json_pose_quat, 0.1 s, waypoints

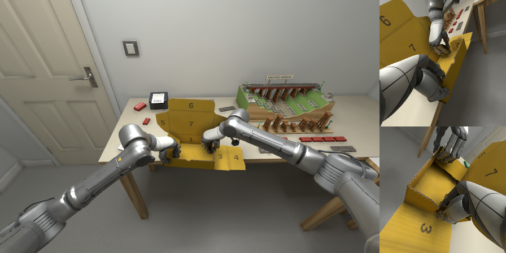R 649 -117 869, 5 -8 -99, 24 97 -7, 0, tips 17 40 134, 23 54 134, 6 54 135, -11 53 131. L 572 68 906, 0 -9 -100, -65 76 -7, 22, tips 16 -33 133, 25 -69 134, 7 -74 134, -11 -84 131. Base. Camera 137 -2 1480, 75 -2 -66, -2 -100 0
{"right": {"position": [0.649, -0.117, 0.869], "rotation": [0.032, 0.118, 0.992, -0.039], "gripper": 0.000, "thumb": [0.017, 0.040, 0.134], "index": [0.023, 0.054, 0.134], "middle": [0.006, 0.054, 0.135], "ring": [-0.011, 0.053, 0.131]}, "left": {"position": [0.572, 0.068, 0.906], "rotation": [0.016, 0.347, -0.937, 0.042], "gripper": 0.022, "thumb": [0.016, -0.033, 0.133], "index": [0.025, -0.069, 0.134], "middle": [0.007, -0.074, 0.134], "ring": [-0.011, -0.084, 0.131]}, "base": [0.000, 0.000, 0.000]}

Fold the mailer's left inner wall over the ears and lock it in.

{"right": {"position": [0.647, -0.118, 0.859], "rotation": [0.034, 0.117, 0.992, -0.041], "thumb": [0.020, 0.067, 0.123], "index": [0.022, 0.041, 0.129], "middle": [0.006, 0.048, 0.131], "ring": [-0.011, 0.051, 0.129]}, "left": {"position": [0.574, 0.069, 0.899], "rotation": [0.018, 0.381, -0.925, 0.010], "gripper": 0.017, "thumb": [0.016, -0.037, 0.132], "index": [0.025, -0.067, 0.134], "middle": [0.007, -0.073, 0.134], "ring": [-0.011, -0.082, 0.132]}, "base": [-0.001, 0.000, 0.000]}
